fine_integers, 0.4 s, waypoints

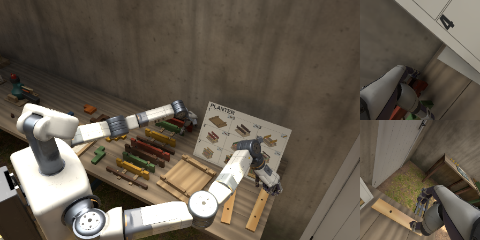R 748 -363 996, 0 0 -100, 41 -91 0, 54, tips 15 12 124, 24 81 125, 6 81 125, -10 40 66, -22 39 59. L 799 215 886, -6 13 -99, -99 -16 3, 96, tips 15 12 123, 23 -106 124, 6 -106 125, -10 -40 66, -21 -39 60. Base. Camera -14 -735 1994, 47 60 -64, 80 -60 2
74775,-36292,99556,-30676,-6583,-70,5368,1455,1246,12410,2361,8114,12544,600,8116,12485,-987,4017,6584,-2151,3929,5948,79928,21466,88602,-23352,19967,1950,9600,1508,1226,12300,2320,-10558,12427,591,-10616,12531,-977,-4041,6639,-2148,-3898,5967,0,0,0

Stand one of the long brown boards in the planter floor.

74773,-36286,99566,-30674,-6584,-71,5400,1465,1222,12409,2358,8132,12545,596,8133,12489,-988,4019,6588,-2097,3972,5880,78731,24633,88353,-23345,19956,1920,9600,1504,1199,12309,2260,-10565,12424,546,-10618,12530,-980,-3967,6627,-2101,-3886,5948,2,-3,1
